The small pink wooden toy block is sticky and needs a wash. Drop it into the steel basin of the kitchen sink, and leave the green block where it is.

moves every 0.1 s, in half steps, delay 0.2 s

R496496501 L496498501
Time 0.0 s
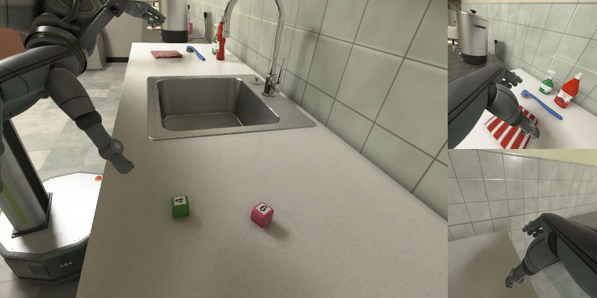C533 R463539296549572451459470414114t518487647i525624648m505625649r485625645l467623622e376479315 L414537610578562493478516404114t518513647i525376648m505376649r485375645l467377622e295555569

hold
Ri501500500r500488501l500497501
Ri502500500m502500500r500451492l502474508
R498498501i503500500r502430465l507437495
Rm502500500r503442437l509429462
Rr503473449l506455446
Rr501495475l501488458
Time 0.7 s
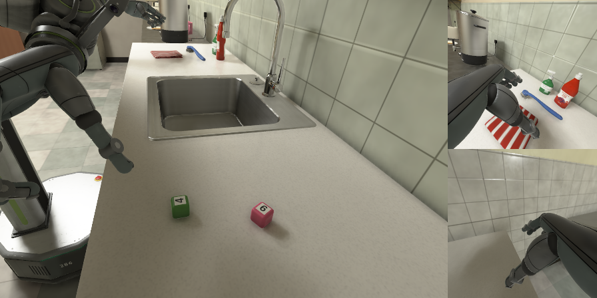C533 R463539296549572451459470414114t518487647i528624649m506625649r486561622l471573626e376478315 L414537610578562493478516404114t518513647i525376648m505376649r485375645l467377622e295555569

Rl500501484
Ri500499500r500501495l500502493
R508498503501502497500t500503501i500494501m500496500
R526500505503504497500t500507501i500491501m500493500
R555504515506508493500t500510501i500489500m500490500
